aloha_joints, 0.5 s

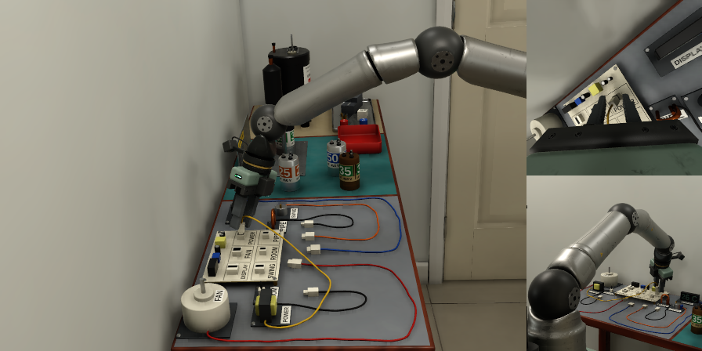R joints -7 63 -8 54 26 46 20, 806 90 51, 33 22 -92, -46 -82 -35, 30. Torso joints 476. Camera 590 1291 700, 12 -91 -41, -99 -9 -8
[-0.120, 1.104, -0.139, 0.936, 0.451, 0.795, 0.354, 0.27, 0.476]

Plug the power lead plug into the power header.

[-0.265, 0.994, -0.214, 1.255, 0.242, 0.308, 0.060, 0.22, 0.476]
